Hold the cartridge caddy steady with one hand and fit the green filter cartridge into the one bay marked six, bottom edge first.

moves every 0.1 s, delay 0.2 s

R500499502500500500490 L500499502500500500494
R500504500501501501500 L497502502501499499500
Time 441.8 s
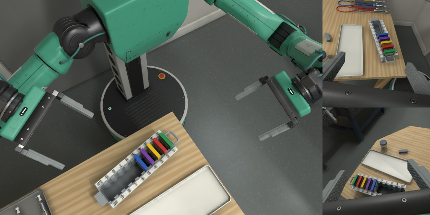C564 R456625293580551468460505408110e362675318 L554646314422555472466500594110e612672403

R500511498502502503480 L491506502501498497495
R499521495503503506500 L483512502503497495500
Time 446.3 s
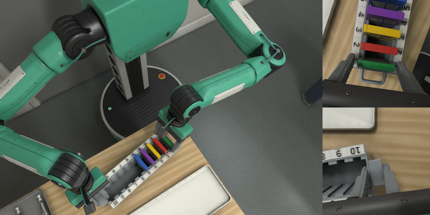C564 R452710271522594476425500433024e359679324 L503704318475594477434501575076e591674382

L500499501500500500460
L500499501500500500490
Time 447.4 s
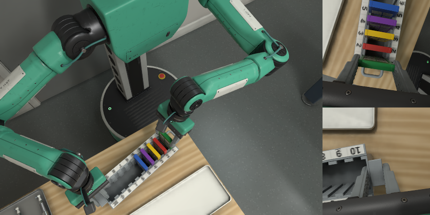C564 R452710271522594476425500433024e359679324 L502692318475594477434500575059e591668380

L493473495
L487479490
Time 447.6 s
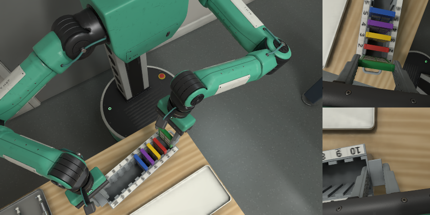C564 R452710271522594476425500433024e359679324 L502685318475594477434500575059e590663379

L482488485
L477494481
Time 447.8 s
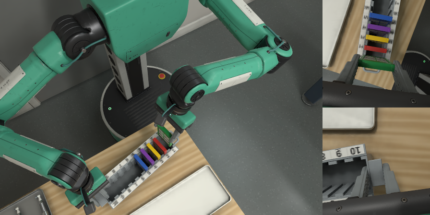C564 R452710271522594476425500433024e359679324 L501679317475594477434500575059e588660377

L472498477499500501500
L470499474
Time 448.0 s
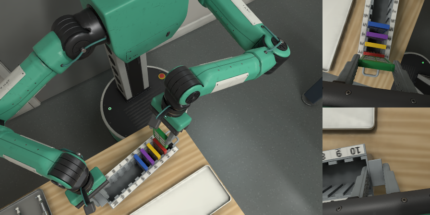C564 R452710271522594476425500433024e359679324 L497677313475594478434500575059e584657374

L471499475e465498484
L474500478
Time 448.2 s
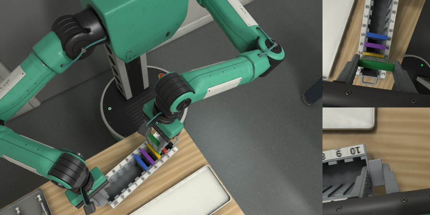C564 R452710271522594476425500433024e359679324 L491676308474594478434500575059e578656370

L478504482
L483509485
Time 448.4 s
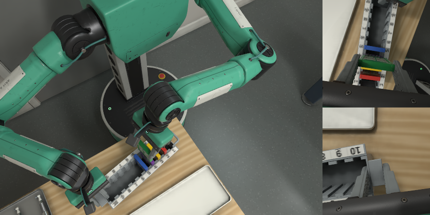C564 R452710271522594476425500433024e359679324 L483676301474594478434500575059e567654366

L489516491
L494521496
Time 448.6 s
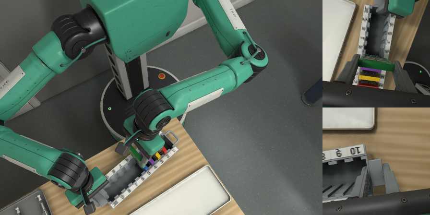C564 R452710271522594476425500433024e359679324 L479677298474594478434500575059e564654365

L498518499
L500512501
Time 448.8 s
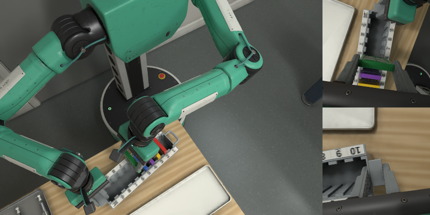C564 R452710271522594476425500433024e359679324 L477681295474594477434500575059e561655364

L501506502
hold
